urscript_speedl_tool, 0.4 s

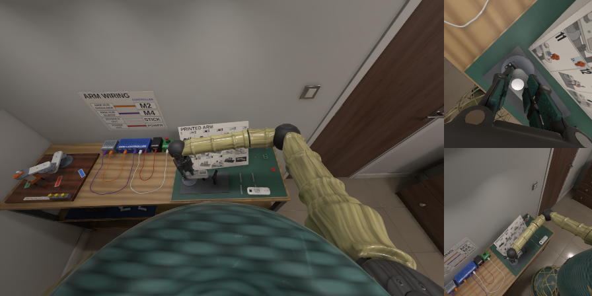R -204 776 412, 1 100 0, 81 0 58, 31. Head 4 52. Camera 883, 0 79 61, 100 0 0

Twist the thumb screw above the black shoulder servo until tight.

speedl(in_tool([0.001, 0.000, 0.001, 0.01, 0.01, -1.85]), a=5)
rq_move(185)
set_head([0.00, 0.00])
